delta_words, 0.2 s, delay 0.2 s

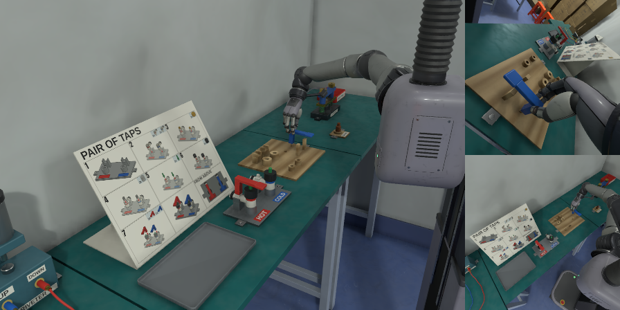R 207 562 1366, -1 100 0, -55 0 -84, 13, tips 13 28 104, 20 53 105, 4 53 105, -8 34 51. Base. Camera 639, -1 43 90, 100 3 0

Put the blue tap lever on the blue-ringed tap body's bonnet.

R left 34 up 36 near 75 close 12t502522492i498488496m500490496r500500497 B500500500
